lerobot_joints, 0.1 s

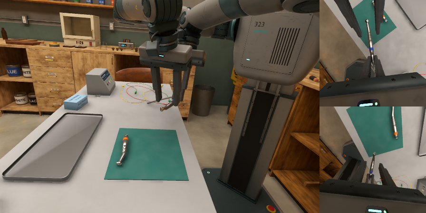R joints 94 31 -94 100 109 -100 53, 526 -156 128, -32 -10 -94, 29 -96 0, 48. L joints 100 -13 -99 103 -94 87 -47, 433 -184 104, 24 7 -97, 29 -96 0, 13. Torso joints 695. Camera 935 161 319, -70 -60 -39, -67 74 7
{"right_j1.pos": 94.3, "right_j2.pos": 31.0, "right_j3.pos": -93.9, "right_j4.pos": 100.3, "right_j5.pos": 108.5, "right_j6.pos": -99.5, "right_j7.pos": 53.3, "right_grip.pos": 37, "left_j1.pos": 100.0, "left_j2.pos": -12.9, "left_j3.pos": -98.6, "left_j4.pos": 103.5, "left_j5.pos": -94.0, "left_j6.pos": 87.1, "left_j7.pos": -46.9, "left_grip.pos": 10, "t1.pos": 695.4}

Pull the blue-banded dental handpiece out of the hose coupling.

{"right_j1.pos": 92.9, "right_j2.pos": 31.5, "right_j3.pos": -94.5, "right_j4.pos": 101.6, "right_j5.pos": 107.2, "right_j6.pos": -98.2, "right_j7.pos": 53.9, "right_grip.pos": 37, "left_j1.pos": 100.0, "left_j2.pos": -13.0, "left_j3.pos": -98.6, "left_j4.pos": 103.5, "left_j5.pos": -94.1, "left_j6.pos": 87.1, "left_j7.pos": -46.8, "left_grip.pos": 0, "t1.pos": 695.5}
